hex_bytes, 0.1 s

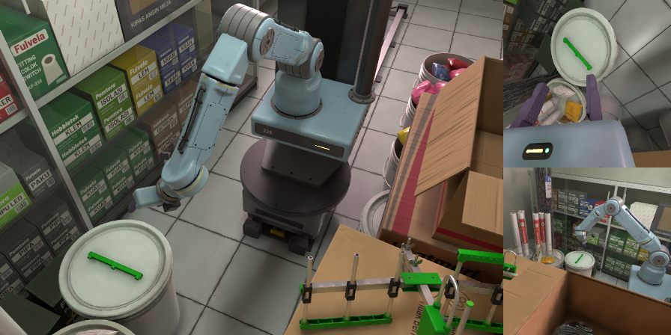R -244 852 683, -49 83 25, 80 32 50, 62. Base. Camera 1487, -1 73 69, 100 1 0

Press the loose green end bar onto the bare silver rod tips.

7D67C68DE82480B724239800800800
